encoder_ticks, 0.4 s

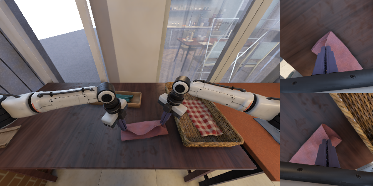R joints 77 39 -84 99 85 -83 -71, 459 -134 60, -2 14 -99, -76 -65 -7, 2. L joints 80 35 -90 107 82 -79 -42, 425 88 57, 2 -14 -99, 91 -40 7, 3. Torso joints 355. Base. Head 0 40. Camera 155 0 534, 77 0 -64, 0 -100 0
2921,2487,1093,3175,3011,1101,1236,2,2957,2446,1024,3267,2979,1147,1574,3,355,0,0,2048,2047,2503

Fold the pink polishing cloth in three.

2914,2458,1049,3197,2949,1088,1183,0,2951,2389,982,3252,2949,1115,1528,4,355,0,0,2048,2047,2502
